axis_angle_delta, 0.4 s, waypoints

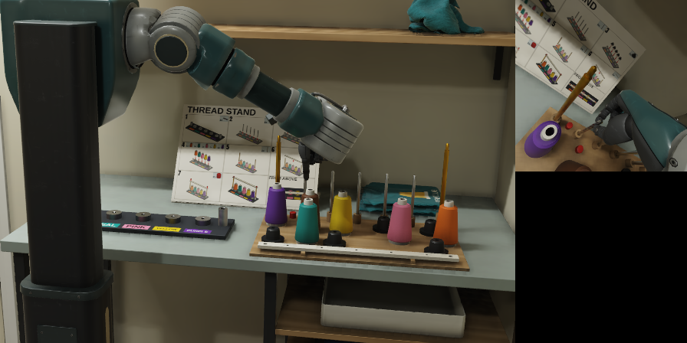R 573 -383 136, 7 2 -100, 100 -2 7, 0, tips 15 37 124, 17 55 126, 6 44 69, -10 40 61, -21 39 55. Base. Camera -1160 -483 602, 96 13 -26, 14 -99 2

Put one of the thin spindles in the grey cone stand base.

position: -0.2 0.1 3.6; thumb: 0.1 1.1 -0.4; index: 0.1 -1.1 -0.4; middle: 0.0 0.0 -0.4; ring: 0.0 0.0 -0.3; little: 0.0 0.0 -0.2
base: -0.1 -0.1 0.0
